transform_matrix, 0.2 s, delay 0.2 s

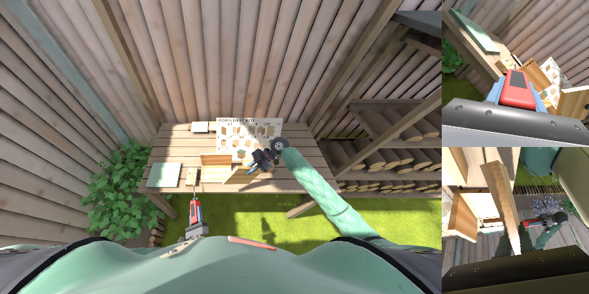R 512 -142 950, -26 67 -70, -94 -34 3, 16. L 345 133 832, 98 18 -2, 16 -78 60, 42. Base. Head 0 52. Camera 134 -1 1644, 61 0 -79, 0 -100 0
right matrix: 0.213 -0.941 -0.262 0.512 -0.663 -0.336 0.668 -0.142 -0.717 0.031 -0.696 0.950; gripper: 0.016
left matrix: -0.091 0.160 0.983 0.345 0.592 -0.785 0.183 0.133 0.801 0.599 -0.023 0.832; gripper: 0.042
base: 0.000 0.000 0.000
head: 0.000 0.906

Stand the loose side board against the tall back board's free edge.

right matrix: 0.112 -0.989 -0.096 0.512 -0.889 -0.143 0.435 -0.041 -0.444 0.036 -0.896 0.939; gripper: 0.000
left matrix: -0.040 0.058 0.998 0.290 0.673 -0.736 0.070 0.046 0.738 0.674 -0.010 0.809; gripper: 0.032
